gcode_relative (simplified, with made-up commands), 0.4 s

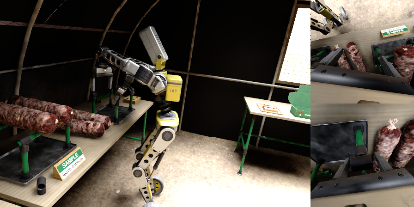R 351 -50 190, 41 -5 -91, 12 99 0, 72. L 382 349 387, 0 0 -100, 64 77 0, 110. Base. Camera 98 1641 732, -3 -95 -30, -99 0 11

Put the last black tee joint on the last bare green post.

T1 G91 G1 X0.8 Y-0.4 Z24.9
